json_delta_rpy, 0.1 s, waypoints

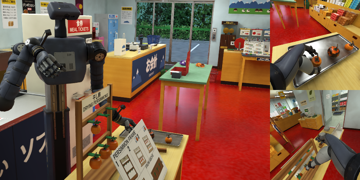R 482 -132 522, 44 65 -62, 86 -51 8, 96, tips 15 -12 123, 21 106 124, 4 106 125, -13 107 122, -28 104 102. L 282 401 35, 60 29 -74, 50 -86 6, 48, tips 15 -15 125, 24 -79 126, 6 -79 125, -10 -40 66, -22 -40 60. Base. Camera 1726 -491 771, -82 50 -25, 51 86 3

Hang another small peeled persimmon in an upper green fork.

{"right": {"position": {"x": 0.5, "y": 0.0, "z": -0.6}}, "left": {"position": {"x": 1.1, "y": -0.1, "z": -7.1}, "rotation": {"roll": -0.1, "pitch": 0.0, "yaw": 0.0}, "grip": 0.25, "thumb": {"thumb_x": 0.0, "thumb_y": -8.0, "thumb_z": -0.1}, "index": {"index_x": 0.0, "index_y": 8.0, "index_z": -0.1}, "middle": {"middle_x": 0.0, "middle_y": 8.0, "middle_z": -0.1}, "ring": {"ring_x": 0.0, "ring_y": -0.9, "ring_z": -0.1}, "little": {"little_x": 0.1, "little_y": 0.0, "little_z": 0.1}}}
